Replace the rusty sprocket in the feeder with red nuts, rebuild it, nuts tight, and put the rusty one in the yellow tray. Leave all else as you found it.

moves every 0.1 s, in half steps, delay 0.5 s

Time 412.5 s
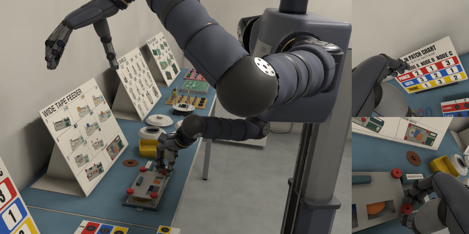C520 R501660557500600500438500578014t515531625i524561625m506559625r490542558l478541553e579626588 L458547451500600500599500511096t515512623i521394624m504394625r487393622l472396602e531541404

R501500502500404500500t500497500i500502500r500500503e474460636
R501498502498396501500t500499500i500501500r500500504l501497503
R500498500498394499500r500500504l501497503
R498500501498394499500r500500502l501498503
R498500501498392501500r500500502
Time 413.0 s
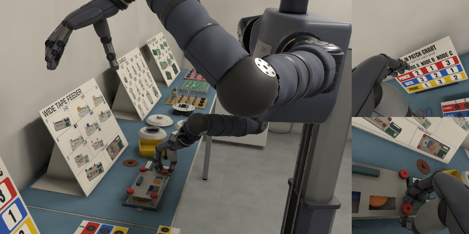C520 R501660557500600500412500548022t515528625i524565625m506563626r490542558l478541553e578623607 L458547450500600500599500511096t515512623i521394624m504394625r487393622l472396602e531541404

R499498502498394501500r500500502l500500502
R499498502500404500500
R497498503499412498500r500499501
R497498503498416499500r500499501l500501501
R494498502498418501500
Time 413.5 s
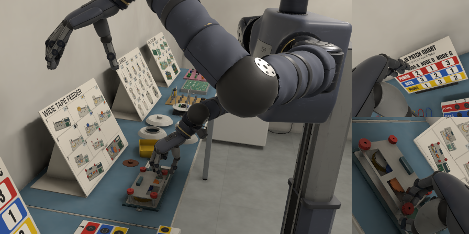C520 R502661557500600501412501453027t515526625i524567625m506568626r490542563l479538556e560604641 L458547451500600500599500511096t515512623i521394624m504394625r487393622l472396602e531541404

R496498499498416501500r500499501
R498500499499410498500l500501501
R498500499499402498500
R498498499499396498500e430510445
R499498498500394500500
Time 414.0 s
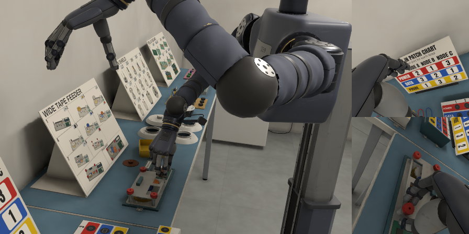C520 R502660557500600501479501402027t515526625i524567625m506568625r490541565l479538558e537587648 L458547451500600500599500511096t515512623i521394624m504394625r487393622l472396602e531541404

R499498496500394500500
R499500498502392499500
R498500499502392499500e434500423
R498500499502392499500e437488424
R498498499502392501500
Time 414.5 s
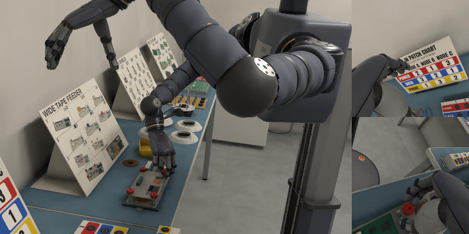C520 R501660557500600500564500423027t515526625i524567625m506568625r490540566l478539559e519588636 L458547451500600500599500511096t515512623i521394624m504394625r487393622l472396602e531541404

R499498498502396501500
R499500498502430501500
R499500498500472500500
R500500500500494500500
R499500502
